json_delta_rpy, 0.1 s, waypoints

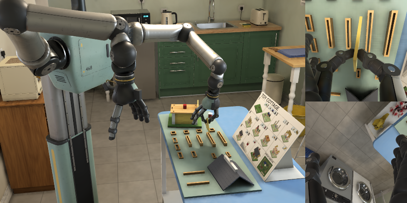R 496 -253 1242, 0 0 -100, 0 100 0, 126, tips 0 -75 145, 23 74 147, 0 74 147, -23 74 147. L 434 465 943, -18 6 -98, 78 61 -10, 0, tips 0 10 144, 23 -78 145, 0 -8 146, -23 -78 145. Base. Camera 1115 -977 1722, -54 75 -39, 82 57 -3

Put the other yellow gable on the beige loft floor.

{"right": {"position": {"x": 0.7, "y": -0.9, "z": -0.3}, "rotation": {"roll": 0.0, "pitch": -0.1, "yaw": 0.0}}, "left": {"position": {"x": -28.7, "y": 12.2, "z": 6.9}, "rotation": {"roll": -0.3, "pitch": 0.4, "yaw": -0.8}, "thumb": {"thumb_x": 0.0, "thumb_y": -10.6, "thumb_z": -4.9}, "index": {"index_x": 0.0, "index_y": -1.0, "index_z": -0.1}, "middle": {"middle_x": 0.0, "middle_y": 17.9, "middle_z": -9.2}, "ring": {"ring_x": 0.0, "ring_y": -0.6, "ring_z": -0.1}}, "base": {"forward": 0.5, "left": -0.5, "turn_left": 0.0}}
